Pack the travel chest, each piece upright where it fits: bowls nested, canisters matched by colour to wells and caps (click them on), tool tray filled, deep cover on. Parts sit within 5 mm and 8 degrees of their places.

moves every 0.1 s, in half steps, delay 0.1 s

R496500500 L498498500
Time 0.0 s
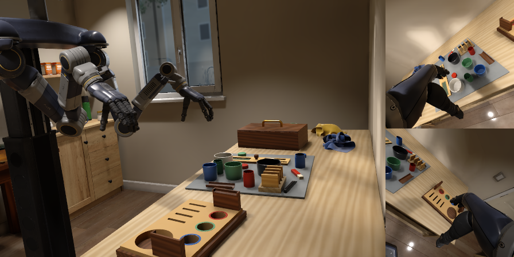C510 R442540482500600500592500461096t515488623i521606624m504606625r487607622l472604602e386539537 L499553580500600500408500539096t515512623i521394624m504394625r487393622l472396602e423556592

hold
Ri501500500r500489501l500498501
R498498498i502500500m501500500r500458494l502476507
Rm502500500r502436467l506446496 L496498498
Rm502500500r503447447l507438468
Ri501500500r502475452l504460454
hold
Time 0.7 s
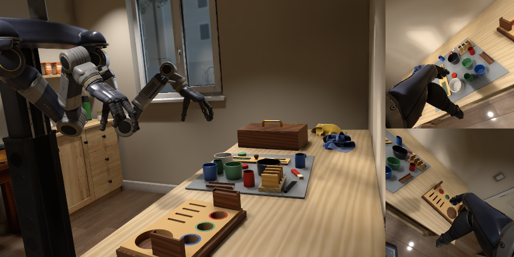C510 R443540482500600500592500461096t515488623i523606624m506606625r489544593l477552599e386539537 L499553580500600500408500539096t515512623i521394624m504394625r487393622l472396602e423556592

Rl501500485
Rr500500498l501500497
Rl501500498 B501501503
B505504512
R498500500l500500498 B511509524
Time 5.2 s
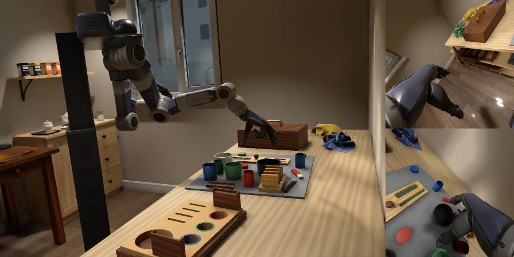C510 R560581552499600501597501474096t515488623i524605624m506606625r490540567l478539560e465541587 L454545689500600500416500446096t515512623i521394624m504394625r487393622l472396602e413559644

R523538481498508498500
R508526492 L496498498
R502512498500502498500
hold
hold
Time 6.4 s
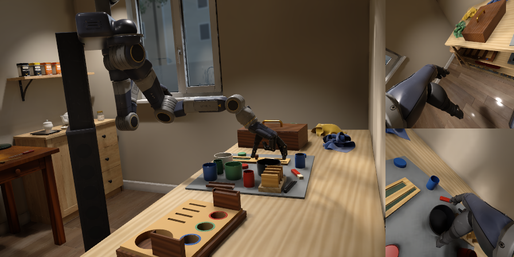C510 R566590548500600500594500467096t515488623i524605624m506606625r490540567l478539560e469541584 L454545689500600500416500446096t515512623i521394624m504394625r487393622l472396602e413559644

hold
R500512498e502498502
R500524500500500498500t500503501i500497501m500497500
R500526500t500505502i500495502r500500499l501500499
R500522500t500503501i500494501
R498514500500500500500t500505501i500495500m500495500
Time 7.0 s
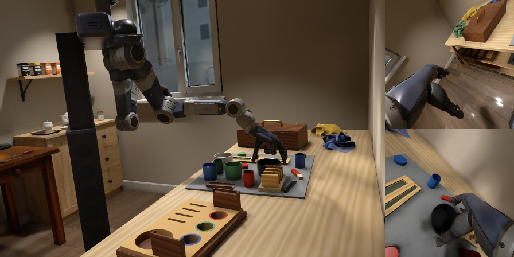C510 R566594548500600500595500467096t515490624i524603625m506604625r490540566l478539560e469542583 L454545689500600500416500446096t515512623i521394624m504394625r487393622l472396602e413560644

Rt500505500i500498499m500495500
R498502498t500504500i500506498m500495500
Rt500499500m500495500
Rm500495500
Rm500495500
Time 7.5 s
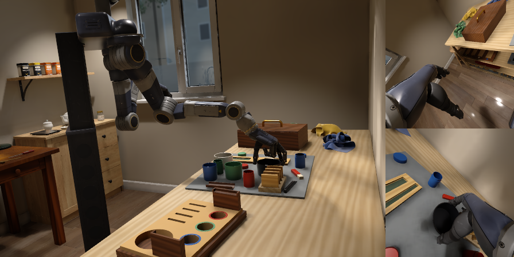C510 R566596548500600500595500467091t515493624i523599626m506598625r490540566l479539559e469543582 L454545689500600500416500446096t515512623i521394624m504394625r487393622l472396602e413560644

R498500500t500502500m501500500
R498500500t500510502i501500500m500497500
Rt500518503i500496501m500493500r500500497l500500498
Rt500522503i500493502m500489500
R498490500m500488500r500500497l501500497
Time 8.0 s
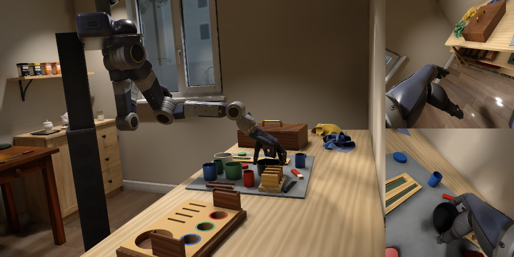C510 R566597548500600500595500467088t515495625i524599626m506596625r490540565l479539559e468543582 L454545689500600500416500446096t515512623i521394624m504394625r487393622l472396602e413560644

R500474500t501520502r500500497l501501497
R500454498
R496434496r500500497l500500498
R487428485t500518502i499493502r500501497l500500498e507484516
R470436466500502500500e501490512
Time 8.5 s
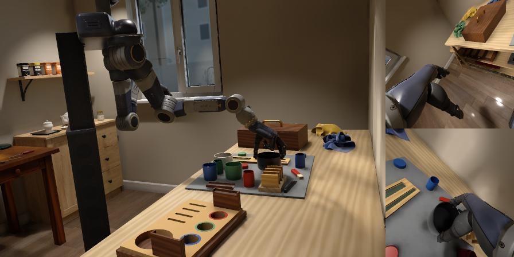C510 R566587547500600500595500467086t515496625i524599627m506596625r490540561l479540555e469541584 L454545689500600500416500446096t515512623i521394624m504394625r487393622l472396602e413560644

R455448448r500501498l500501498e496502500
R443460431500504500500e493512490 L498498498
R436468423t500519502r500501498l500501498e493516484
R434476421500504500500e495516480
R434482421500504502500
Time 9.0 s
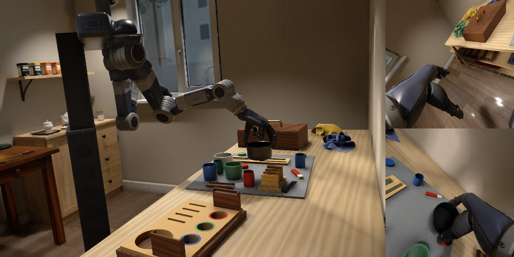C510 R553574533501600500594499465086t515496625i524598627m506595626r490541558l478541552e468542584 L454545689500600500416500446096t515512623i521394624m504394625r487393622l472396602e413560644

R432486419500504502500r500501499l500501499
R430490418500506500500
R432492419500506500500e506516468
R432494419500506500500e512512467
R432496421500506500500e514512463
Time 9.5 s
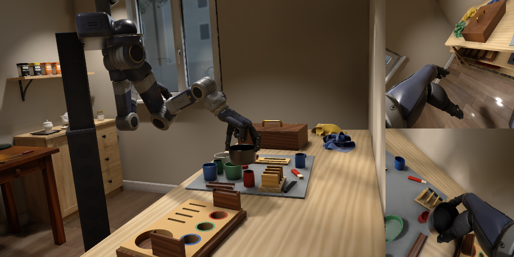C510 R535571510501600500592499461086t515495625i523598627m506595626r490542556l478542551e467548575 L454545689500600500416500446096t515512623i521394624m504394625r487393622l472396602e413560644

R432498421500506500500
R432498419500506500500
R430502418500506500500
R430504420500506502500e521508447
R432504421500506500500e527502443
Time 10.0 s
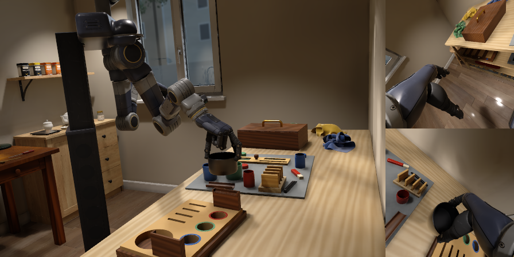C510 R516571488501600500590499456086t515495625i523598627m506595626r490542556l478542551e470551563 L454545689500600500416500446096t515512623i521394624m504394625r487393622l472396602e413560644

R434506421500506500500e527500439
R432508421500506500500e525498435
R432508421500506500500e527494431
R430510418500506500500e524490427
R430514420498506500500e520486423
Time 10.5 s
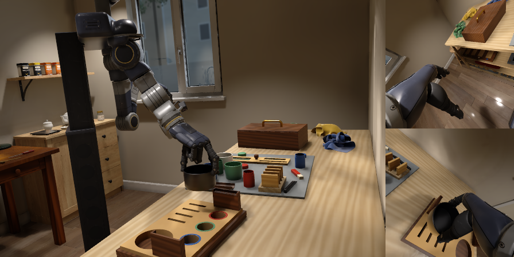C510 R497573466500600500587500451086t515495625i523598627m506595626r490542556l478542551e478551545 L454545689500600500416500446096t515512623i521394624m504394625r487393622l472396602e413560644

R430516420498506500500
R432518423498506500500
R434522425
R434528425500504500500
R439534433500504500500
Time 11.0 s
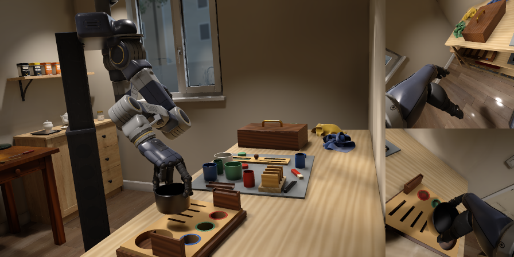C510 R479579444500600500585500447086t515495625i523598627m506595626r490542556l478542551e480547522 L454545689500600500416500446096t515512623i521394624m504394625r487393622l472396602e413560644

R453536448498504500500
R468534466
R483528485e495496488
R494516496
hold
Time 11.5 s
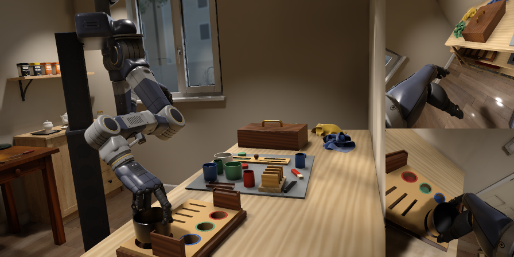C510 R468588431501600500584500445086t515495625i523598627m506595626r490542556l478542551e476544510 L454545689500600500416500446096t515512623i521394624m504394625r487393622l472396602e413559644

hold
R498498502
hold
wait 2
R496496502
R496496504
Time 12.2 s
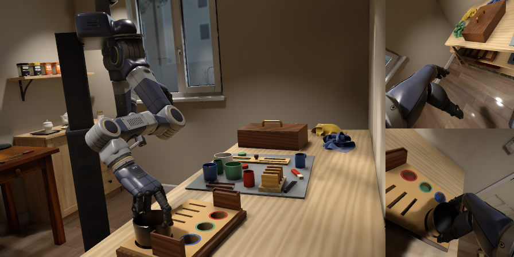C510 R468589431500600500584500445086t515495625i523598627m506595626r490542556l478542551e476544510 L454545689500600500416500446096t515512623i521394624m504394625r487393622l472396602e413559644

hold
hold
hold
R500500500
R500504500
R500506500
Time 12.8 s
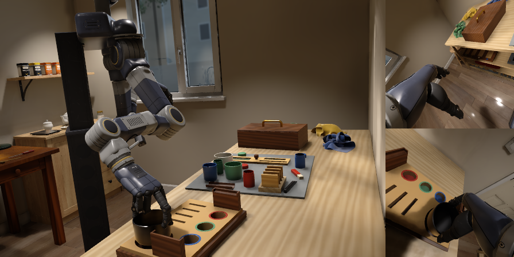C510 R468589431500600500584500445086t515495625i523598627m506595626r490542556l478542551e476544510 L454545689500600500416500446096t515512623i521394624m504394625r487393622l472396602e413559644

R500508502
R498508502
R498508502
R498508502
R498506502
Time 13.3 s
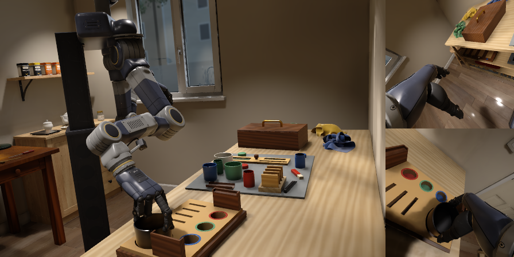C510 R468592431500600500584500445086t515495625i523598627m506595626r490542556l478542551e476545511 L454545689500600500416500446096t515512623i521394624m504394625r487393622l472396602e413559644

R498506502
R498508502498500500500
R498508502
R498506502
R498506500
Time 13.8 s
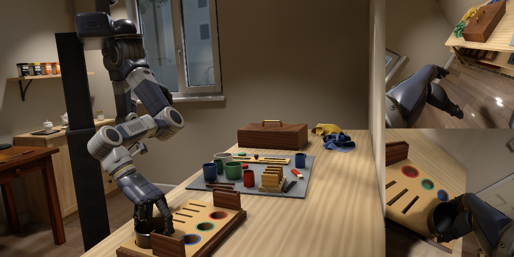C510 R468595431500600499584499445086t515495625i523598627m506595626r490542556l478542551e475545512 L454545689500600500416500446096t515512623i521394624m504394625r487393622l472396602e413559644

R498508500t499519502i499494501r499501500
R498506502
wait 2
Rt500514502i499496501m501492500
Rt500505501i500499500m500497500
Rt500499500i500501500m500501500
Rt500498500i500502500m500502500
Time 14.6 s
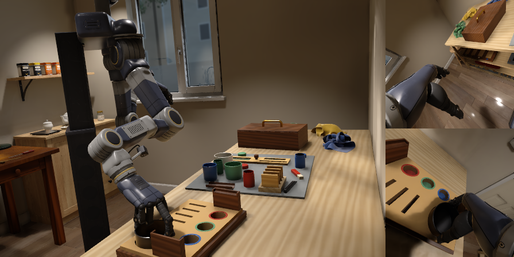C510 R468597431501600499584499445088t515493624i523598627m506595626r490543556l478542551e475546512 L454545689500600500416500446096t515512623i521394624m504394625r487393622l472396602e413559644

Rt500498499m500504500
Rt500498499m500504500
hold
Rm500501500
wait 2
R498500500i500501499
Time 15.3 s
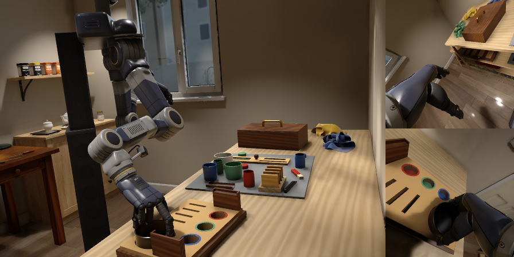C510 R468597431501600499584499445094t515490623i523599626m506600626r490543556l478542551e475546512 L454545689500600500416500446096t515512623i521394624m504394625r487393622l472396602e413559644

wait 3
Ri500503499
hold
Ri501504499
hold
hold
Ri500502499m500505500r500499502l500499502
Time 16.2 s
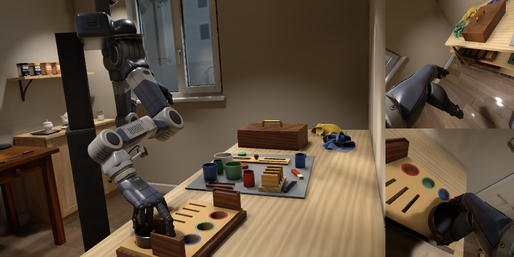C510 R468597431500600499584499445095t515490623i524601626m506600626r490543556l478542551e474546512 L454545689500600500416500446096t515512623i521394624m504394625r487393622l472396602e413559644

Rt500499500i500502499r501497504l500499503
Rr500498506l501498506
Ri500505499r500499504
Ri500506498r500500502
Ri500505499r500500502l500500502
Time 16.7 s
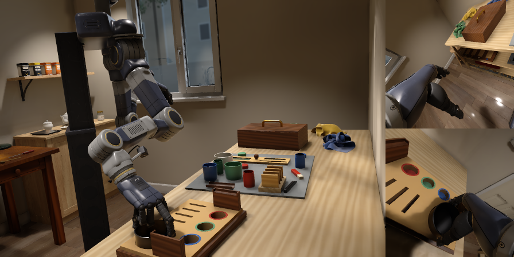C510 R468597431500600499584499445096t514489623i524602626m506605626r490540562l478540556e474546512 L454545689500600500416500446096t515512623i521394624m504394625r487393622l472396602e413559644

Rt501499500r500500502l500500502
Rm501501500r500500502
Rr500500502
Rr500500502l501500501
Rr500500502
R498496502
R498482502
